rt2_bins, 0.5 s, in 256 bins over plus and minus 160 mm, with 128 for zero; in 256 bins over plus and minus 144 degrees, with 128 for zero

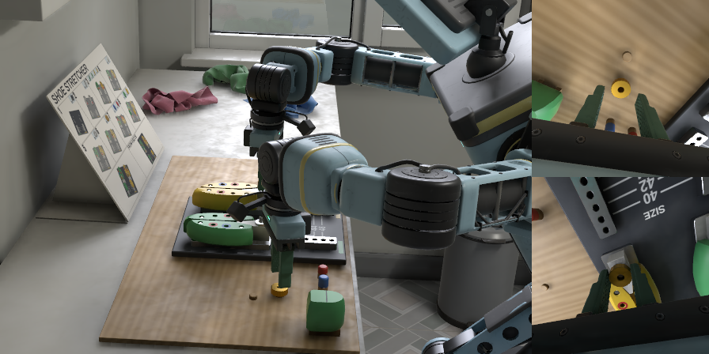R 535 -73 88, 0 0 -100, 16 99 0, 28. L 493 238 54, 0 0 -100, 26 -96 0, 44. Base. Camera 485 1466 757, 3 -92 -39, -100 -5 3

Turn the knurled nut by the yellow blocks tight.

0 128 128 128 128 128 74 254 128 128 128 128 128 128 154 128 128 128
